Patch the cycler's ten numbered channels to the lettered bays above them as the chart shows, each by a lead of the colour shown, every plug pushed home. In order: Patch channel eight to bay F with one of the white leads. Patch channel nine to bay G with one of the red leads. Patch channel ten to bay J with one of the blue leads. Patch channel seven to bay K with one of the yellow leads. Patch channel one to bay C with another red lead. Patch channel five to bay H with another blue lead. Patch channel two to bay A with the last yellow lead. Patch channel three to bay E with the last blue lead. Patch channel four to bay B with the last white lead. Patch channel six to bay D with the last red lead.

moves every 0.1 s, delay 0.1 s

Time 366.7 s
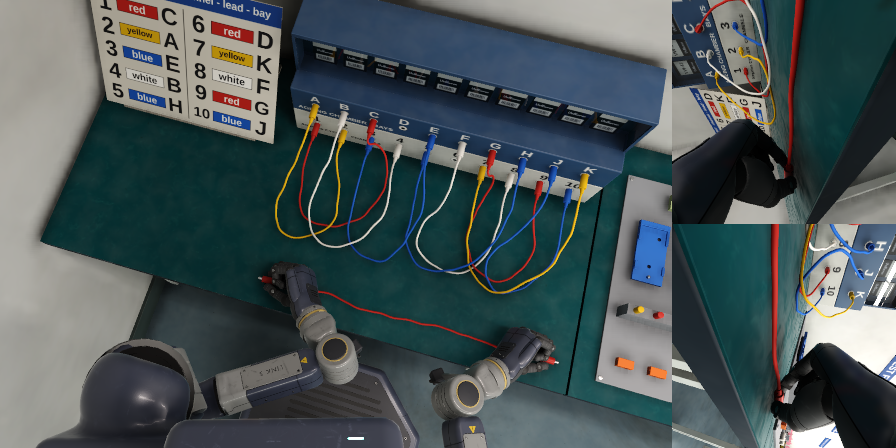C574 R593785265580556479528496596002t514534625i515559627m506543574r490541566l479539560e552746173 L466785305421555525473504404002t514465625i515439627m507456574r490460566l478461560e425760245

Rt502514495i503483493m500500497 Lt502491497i502512496m500500498r500500498l500499498
Rt502515495i503481493m500500497r500500497l501501497e490501498 Lt503486495i503516493m500500497r500500497l501500497
Rm500500497r500500497e479502498 Lt503482493i503517492l501499497
Rm500500497l500500498e474502498 Lt503480493i503518492m500500497r500500497l501499497
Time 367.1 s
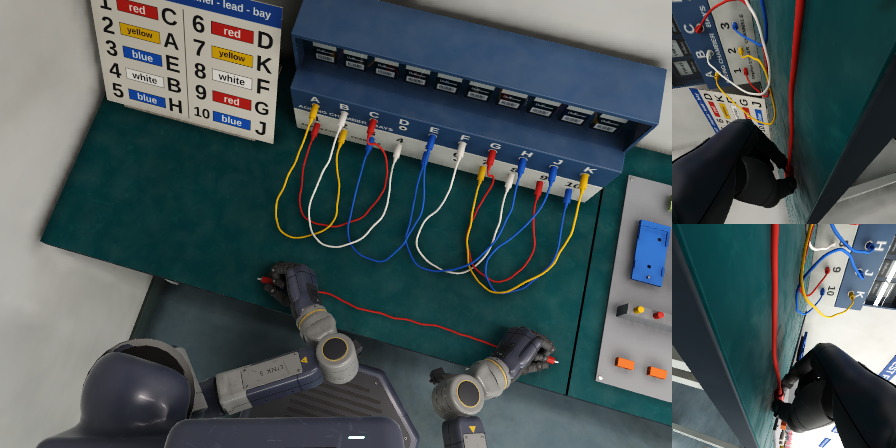C574 R594785265580556479528496596000t514536624i516558626m506543571r490541563l479540557e550746173 L466785305421555525473504404001t514465625i516442627m507456573r490460564l478461558e425760245

Rm500500497r500500497l500500498e473502499 Lt503481494i504522492m500500497r500500497
Re473501500 Lt503483495m500500497l500500498
Rm500500497r500501497l500501498e473501501 Lm500500497r500500497l500500498
Re473500503
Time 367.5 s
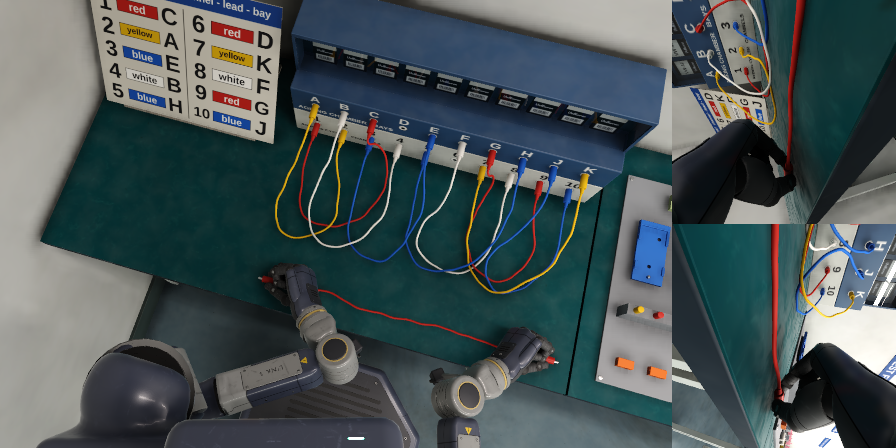C574 R594785265580556479529496596000t514536624i516558626m506544567r490541560l479540554e539747173 L465785305420555525473504404000t514463624i516441627m507456569r490460561l479460555e425760245

Rm500500497r500501498l500501498e473500504 Lt502482494m500500497r500499497l500499498
Re474499505
Re474499505 Lm500500497r500499498l500499498
Rm500501498r500501499l500501499e474498507
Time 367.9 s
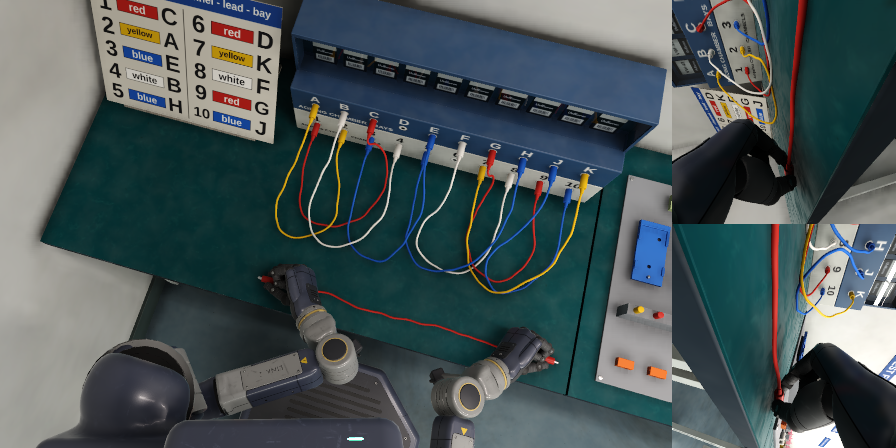C574 R594785265580556479529496596000t514536624i516558626m506544565r490541557l478541552e527747175 L465784305420555525473505404000t514463625i517441627m507456566r490459558l478459553e425760245

Re474498508
R499499499e478497507 L500501500t503482494m500499498r500499499
R498493500500498501500e488497501 L501494500498502499500
R496484504500495500500t502514496i503483494r499501499e498496496 L504486501499505499500
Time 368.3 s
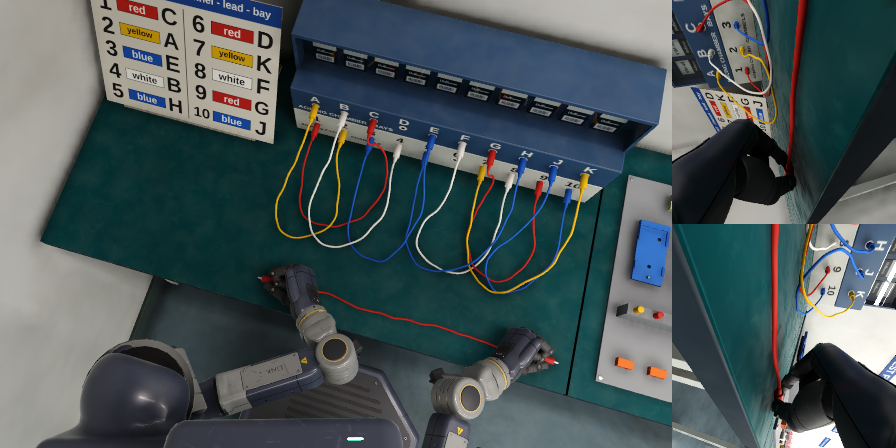C574 R593785265580556478529496596000t514536624i516558626m506545563r490542556l478542551e517747179 L465784305420555525473504404000t514463625i517441627m507456564r490459557l478459551e425760245

R492476509500491500500t502509497i502488496e504497494 L509477504500509500500t503486495i500517494r499499499
R489472514500488500500t502507498i502491497 L513472507500512500500t503490497i499512496
R487472519500485500500m500500501r500500501l501499501 L516471511500515500500m500500501r500499500
R485473523500484500500 L518473514500517500500t503489497
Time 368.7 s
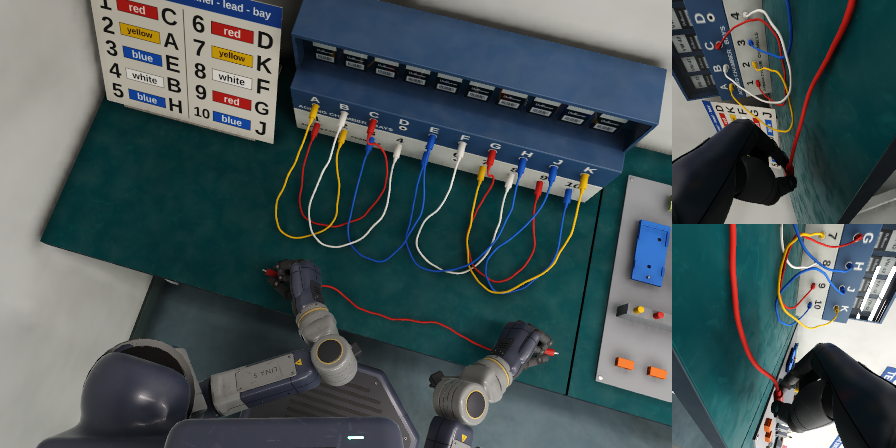C574 R590776269582556488516496599001t514534624i516557626m506545563r490543556l478542551e518746176 L469776307424556534461504408001t514464625i516442627m507455562r490458556l478459551e424760245

R484475525500483500500t501509497 L519476515500518500500t502487496r500500501
R485478525500483500500 L519478515500518500500t501486496i502514496
R485479526500483500500t501511497i501490497 L519479516500518500500t501484495i502516495
R484481525500482500500t502512497i501488496 L519480517500518500500t502483494i503518494r500499499
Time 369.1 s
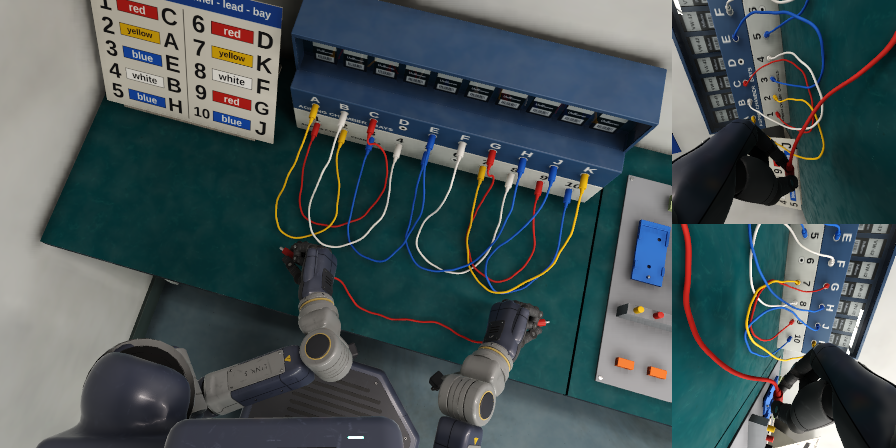C574 R584765281582556509491496600001t514534624i517557626m506545564r490543557l479541552e527748176 L478765314436556552438503421001t515464625i516442627m507455563r490457557l478459551e425760245

R485483524500482500500t502514496i502487495r500500499l500500499 L519482517501518500500t502482494i503519493
R485486524500483500500t502515495i502485494m500500499 L519483517501518499500t502480493i504521492
R484488523501483501500t503516495i503483494 L520485518500519499500t502481493m500500499
R485491521500482501500t503517494 L520486519500519500500
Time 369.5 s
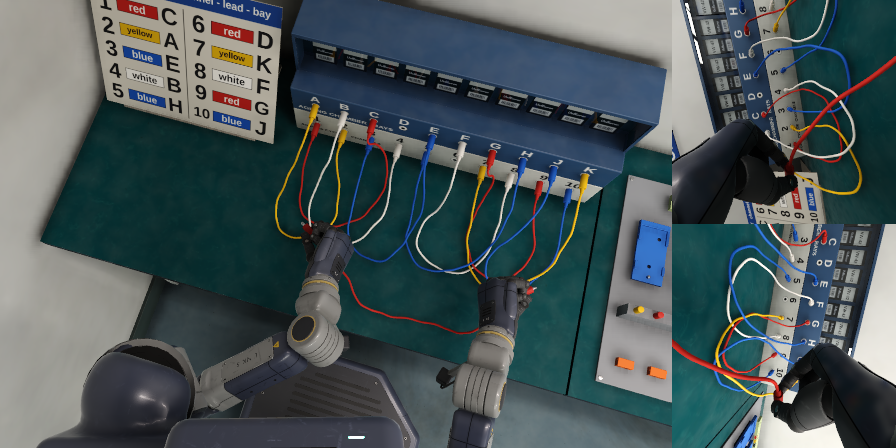C574 R578757293577556531465497594001t514535624i516557626m507545564r490543556l478541551e535753182 L488757322452556568419503441001t515464625i516442627m507455563r490457556l478459551e428761245

R485493520500482500500i503483494 L520488520500518500500
R485496520500483500500 L521489521500518499500
R485499519500483500500 L521491523500518499500
R485502517500482500500 L521492524500518500500
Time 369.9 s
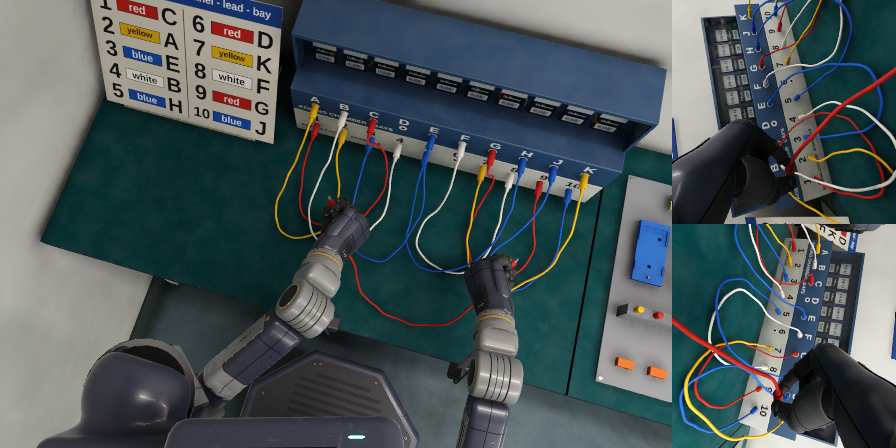C574 R571754303566556550442497581001t514535624i516557626m507545563r490543556l478541551e539757190 L498751331473556578406503465000t514464625i519442627m507455562r490457556l478459551e434762247

R485505515501482500500t502512496i502487495 L522494524500518500500t505481493
R485508514501482500500t502510497i502488496l500501500 L523496525500519500500
R485511514500483500500t502508498i501492497 L524497526501519499500
R485512516500483500500t502509497i501491497m500500501l500500501 L524498527501518499500
